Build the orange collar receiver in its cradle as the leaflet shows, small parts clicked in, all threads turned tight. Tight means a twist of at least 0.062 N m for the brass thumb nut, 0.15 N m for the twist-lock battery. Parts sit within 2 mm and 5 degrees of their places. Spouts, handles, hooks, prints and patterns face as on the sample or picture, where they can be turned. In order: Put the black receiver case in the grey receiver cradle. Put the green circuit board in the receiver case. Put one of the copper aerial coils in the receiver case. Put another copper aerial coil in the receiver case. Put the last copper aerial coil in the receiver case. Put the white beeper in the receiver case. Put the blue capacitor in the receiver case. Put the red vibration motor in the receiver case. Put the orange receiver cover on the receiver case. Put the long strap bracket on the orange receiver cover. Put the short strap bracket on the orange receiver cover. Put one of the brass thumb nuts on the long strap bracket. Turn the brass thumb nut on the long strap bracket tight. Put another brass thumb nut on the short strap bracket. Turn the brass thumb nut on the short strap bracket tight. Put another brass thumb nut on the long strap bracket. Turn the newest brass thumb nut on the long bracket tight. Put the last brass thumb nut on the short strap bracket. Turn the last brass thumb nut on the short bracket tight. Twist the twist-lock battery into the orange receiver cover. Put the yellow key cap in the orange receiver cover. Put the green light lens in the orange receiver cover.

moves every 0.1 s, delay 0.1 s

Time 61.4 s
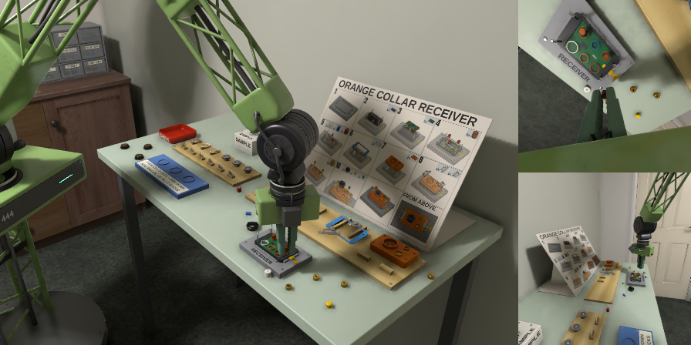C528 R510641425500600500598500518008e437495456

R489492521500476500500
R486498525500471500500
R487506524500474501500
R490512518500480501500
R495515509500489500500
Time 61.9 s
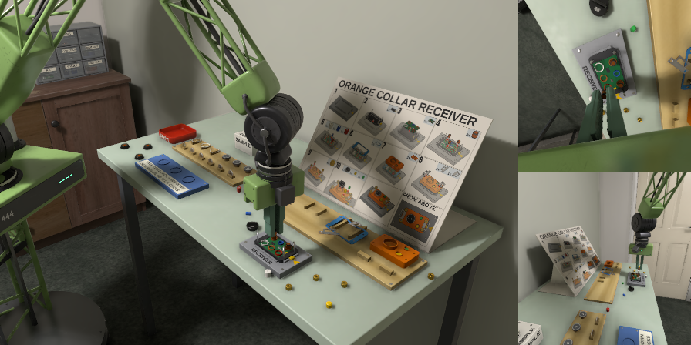C528 R504640437500600500582500557008e433489463

R499514503
R500512500
R500508500500500500500
R500504500
R500502500
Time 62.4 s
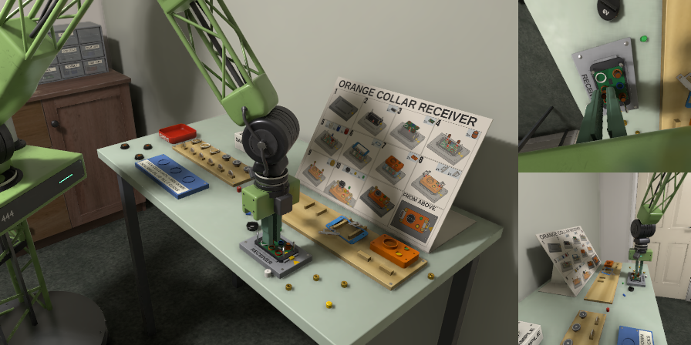C528 R503646438500600500578500563008e436492463

hold
hold
R500500500
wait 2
R500504500
R500508500
R500510500
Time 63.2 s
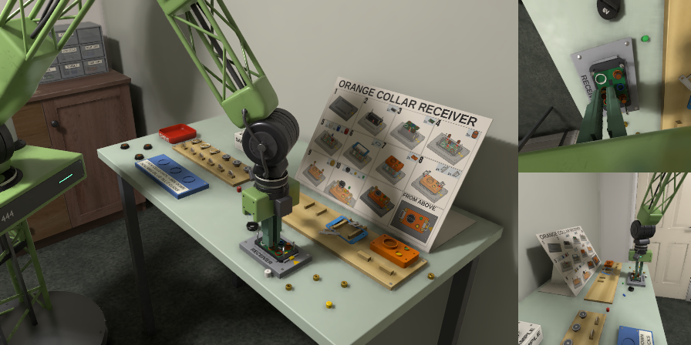C528 R503648438500600500578500563008e437492462

R500508500
hold
R500505500
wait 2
R500502500
R500499500
R500498500
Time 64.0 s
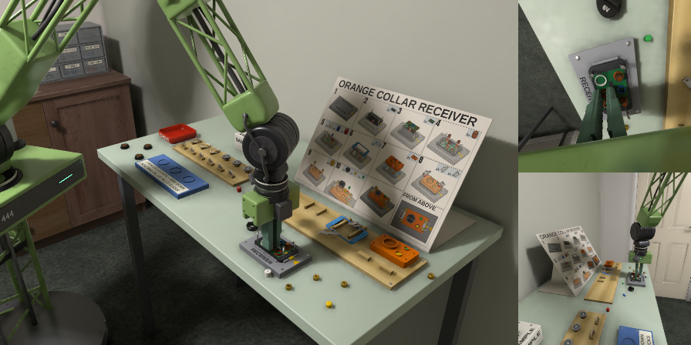C528 R503649438500600500578500563008e438493462

hold
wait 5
R500501500
R500502500500500500510
R500501500500500500505
R500499500
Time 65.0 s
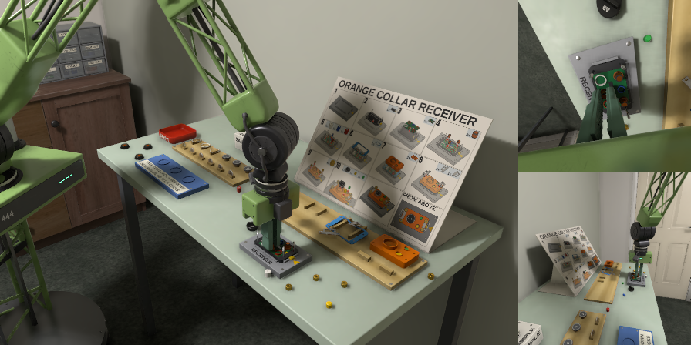C528 R503649438500600500578500563011e438493462

hold
hold
hold
R500497500
R500493500
R500487500
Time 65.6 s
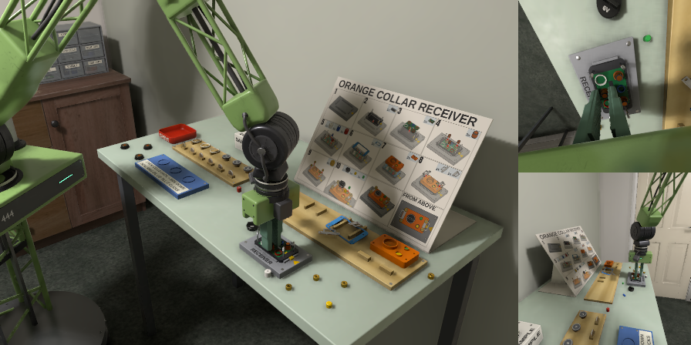C528 R503648438500600500578500563013e437493462

R500482499500498500500
R499482496500488500500
R499485492500476500511
R498491488500468501500
R498495487500464500500
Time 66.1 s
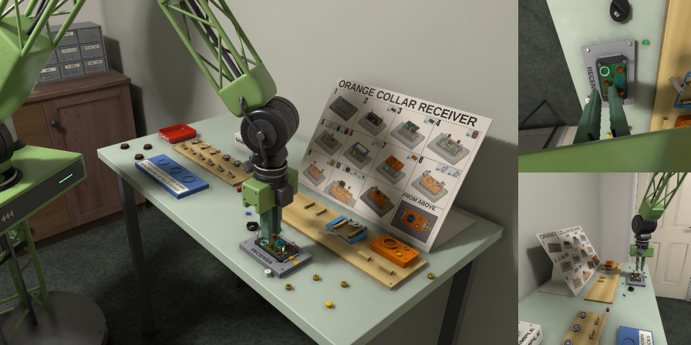C528 R503640437500600500566500576013e433489463

R498499486500463500500
R498500487500462500500
R498500487500462500500
R497500487500462500500
R497501486500462500500
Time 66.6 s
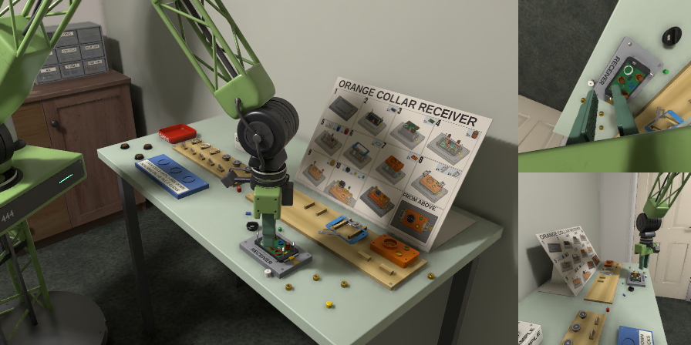C528 R502639429500600500502500600024e431489459

R498503487500463500500
R498507488500466500500
R498511490500471500500
R499515494500483500500
R500517498500494500500
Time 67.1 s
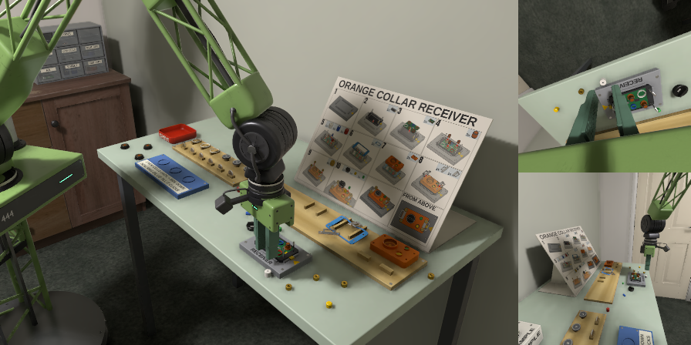C528 R501642423500600500442500581024e432491454

R500515500
R500511500
R500506500
R500503500
hold
